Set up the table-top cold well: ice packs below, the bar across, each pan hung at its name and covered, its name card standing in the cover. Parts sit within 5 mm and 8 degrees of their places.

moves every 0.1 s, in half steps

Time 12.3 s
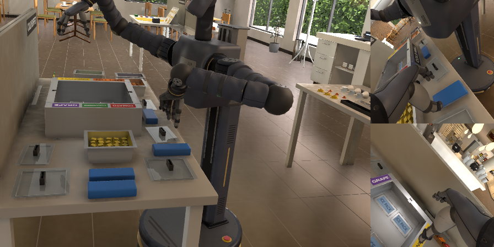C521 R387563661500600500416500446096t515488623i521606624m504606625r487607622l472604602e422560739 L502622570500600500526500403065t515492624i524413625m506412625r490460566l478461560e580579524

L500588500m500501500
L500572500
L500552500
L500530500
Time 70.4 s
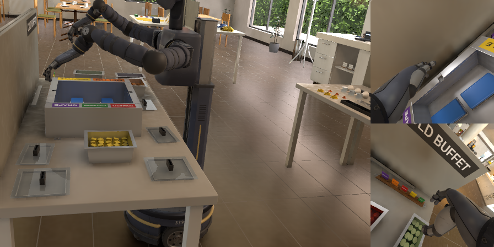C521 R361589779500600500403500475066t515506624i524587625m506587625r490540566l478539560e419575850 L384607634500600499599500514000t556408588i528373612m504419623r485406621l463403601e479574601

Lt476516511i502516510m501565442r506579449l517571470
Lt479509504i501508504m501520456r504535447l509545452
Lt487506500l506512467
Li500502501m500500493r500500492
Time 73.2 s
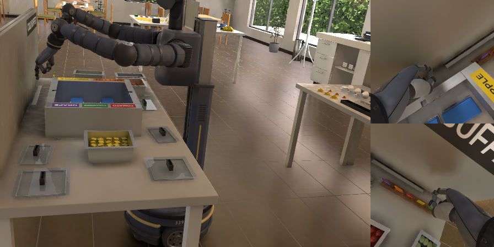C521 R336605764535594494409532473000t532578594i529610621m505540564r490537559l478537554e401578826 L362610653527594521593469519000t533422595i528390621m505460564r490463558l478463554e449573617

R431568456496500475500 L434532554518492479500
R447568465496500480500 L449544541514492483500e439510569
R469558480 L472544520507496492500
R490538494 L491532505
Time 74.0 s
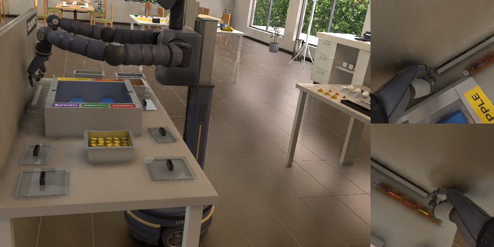C521 R327619758545589492413542472000t532578594i529610621m505540564r490537559l478537554e394582808 L353619661536589530589458519000t533422595i528390621m505460564r490463558l478463554e435576632

hold
L502500499
hold
R502498499
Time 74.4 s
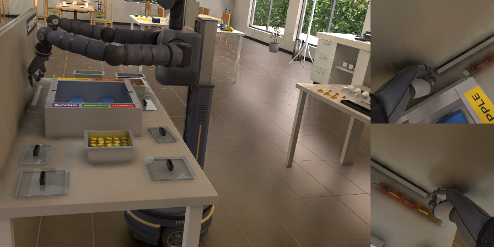C521 R327619758545589492413542472000t532578594i529610621m505540564r490537559l478537554e394582808 L353619661535589530589458519000t533422595i528390621m505460564r490463558l478463554e435576631

hold
hold
R498524501499500498500 L498524501502498499500
R496552502e501516502 L497552499
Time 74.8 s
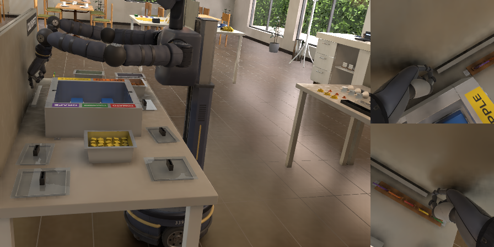C521 R327622758546588491414542472000t532578594i529610621m505540564r490537559l478537554e394583808 L353623661535588531589458519000t533422595i528390621m505460564r490463558l478463554e435577631

R497586499 L496584497
R497604499 L499600498
R500594500 L500592500
R500566500 L500566500e504528503
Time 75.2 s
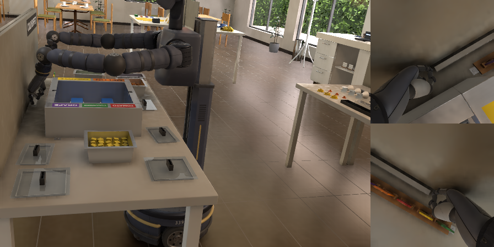C521 R327642758546588491414543472000t532578594i529610621m505540564r490537559l478537554e395591808 L353642661536588531588457519000t533422595i528390621m505460564r490463558l478463554e436587632

R502532499 L501532502e504510500
R503510501 L503510501
hold
hold
Ri499500500 Li500501500
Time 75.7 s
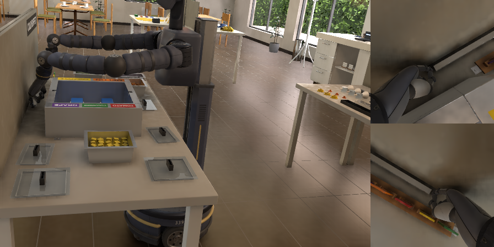C521 R327644758546588491414542472000t532578594i529610621m505540564r490537559l478537554e395593808 L353644661535588531589458519000t533422595i529390621m505460564r490463558l478463554e436588632

hold
R500502500
Li500501500
R498502501
hold
Ri499501500
R500502500 Li500501501
R503502496 L497500504
R503502489i499502499 L497500511
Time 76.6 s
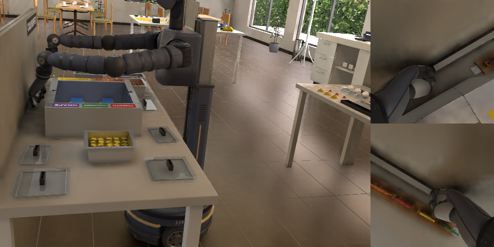C521 R327644758546589491413542472000t532578594i528610622m505540564r490537559l478537554e395593808 L353644661535588531589458519000t533422595i529391622m505460564r490463558l478463554e436588632

R503502485 L495500516
R506504481 L495502516
R506502481 L495502516
R506504481i502501500 L496502518i501499499
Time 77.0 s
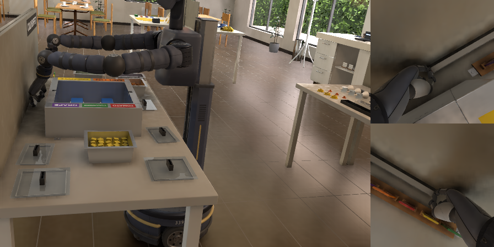C521 R328644755545589491413542473000t532578594i524611621m505540564r490537559l478537554e395593808 L352644664535589531588458520000t533422595i525391622m505460564r490463558l478463554e435588633

R506492481i503500500 L495490516i503499499
R505472484 L496470514i503498499
R507444480 L500444504i505499500
R515420474i507500500 L511422492i506500500
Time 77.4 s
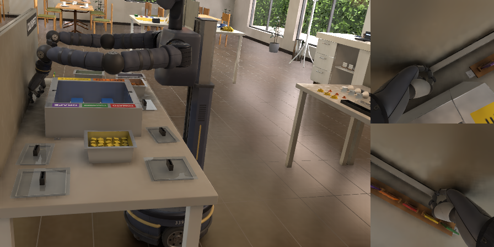C521 R328637753546588491413543475000t532578594i522611621m505540564r490537559l478537554e395591807 L352637664536588530588457521000t533422595i522389621m505460564r490463558l478463554e434586634

R526414456i508499500 L522414474i508501500e521462471
R537420437i509499500 L533422455i509501500e532462458
R545432423i509499500 L541434441e538470452
R550442416i510499501e495474478 L545442435i510502501e547476452
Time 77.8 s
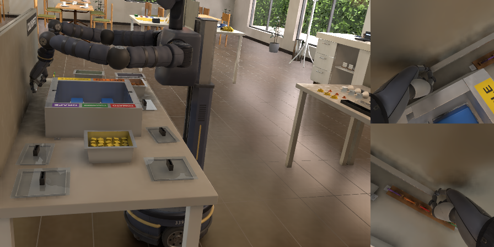C521 R335622742546589491413542475000t532578594i523611621m505540564r490537559l478537554e394585805 L359622652535589530588457522000t533422595i523389621m505460564r490463558l478463554e440578625

R553446412i510498501 L547448431i510502501
R555452409i511498501 L549454430i511502501
R557456408i511498500 L551458430
R558460405i512498500 L550460428i511502500
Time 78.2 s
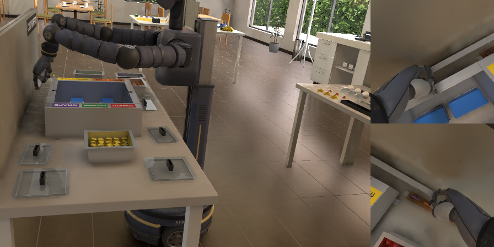C521 R345613725546589492413543476000t532578594i525610621m505540564r490537559l478537554e392580799 L369613635535589530588457523000t533422595i525390622m505460564r490463558l478463554e451575615

R558462405 L550464428i512501500
R560466404i512498500 L551466430i512501500
R560468404i513498499e501478443 L551468430504508503500i513502500e548486472
R561468403 L550468428
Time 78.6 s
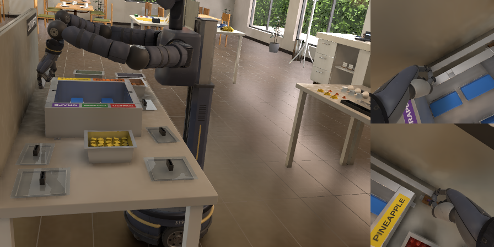C521 R356607707546589492413543476000t532578594i526610621m505540564r490537559l478537554e392577788 L380607617535589530588458523000t533422595i525390622m505460564r490463558l478463554e461573608

R561470403i514498499 L551472427i513503499
R562476401i514497500 L551478427i514501499
R560486404i514496500 L549488430i515501499
R558502410i514496500 L544502438
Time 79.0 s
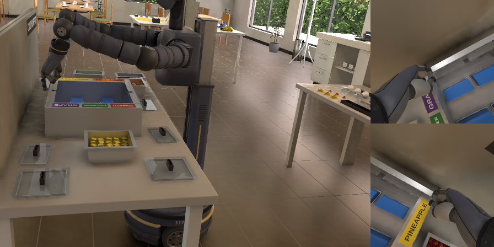C521 R366604690545589492413543477000t532578594i527608621m505540564r490537559l478537554e393573774 L391604599535589531588458523000t533422595i526389621m505460564r490463558l478463554e470572604

R546516430i515497500 L532518458i515503499
R530526459i515499500 L515528485i516503499
R515524481i516499499 L499524507
R509514488 L495512516i516504500
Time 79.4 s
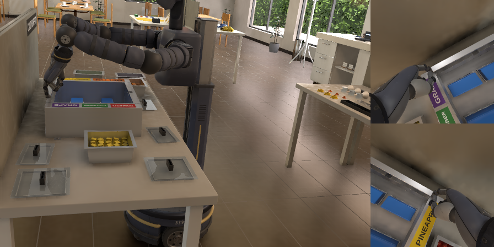C521 R370610684546589492413543477000t532578594i528609622m505540564r490537559l478537554e394576769 L395609593535589531587457523000t533422595i527390621m505460564r490463558l478463554e474574602

hold
L497500515i516504500
hold
Ri516498499 Li516502499
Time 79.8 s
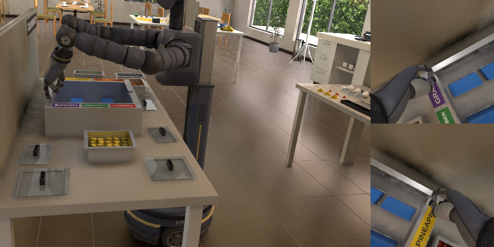C521 R370610684545589492412543477000t532578594i528610621m505540564r490537559l478537554e394576769 L395609593535589530587457524000t533422595i528392622m505460564r490463558l478463554e474575602

Li516502499
R513500486 L493500517
R517506486e499502503 L492508515i516502499
R517512486 L491512516
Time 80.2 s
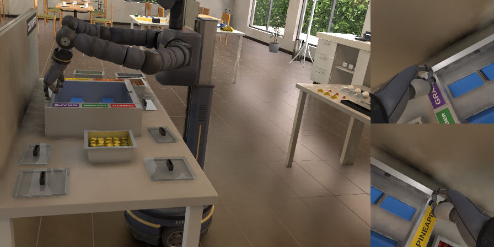C521 R370611684545589492412543477000t532578594i528611621m505540564r490537559l478537554e394576769 L395611593535589530587457524000t533422595i529391622m505460564r490463558l478463554e474575602

R516512487 L493514517i516502498
R513508486i516496499 L493510517
hold
Ri516496500
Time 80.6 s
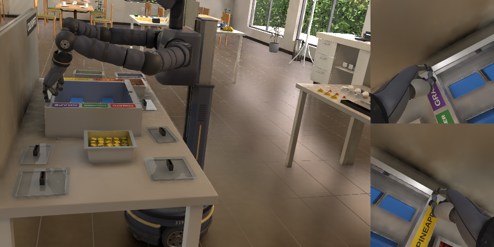C521 R370613685545589491412542478000t532578594i528610621m505540564r490537559l478537554e394577770 L394613593535589530587457524000t533422595i529390621m505460564r490463558l478463554e474576602

Li516503500
Ri517496500
R511500492 L497498511
R509500500i517498499 L499498503
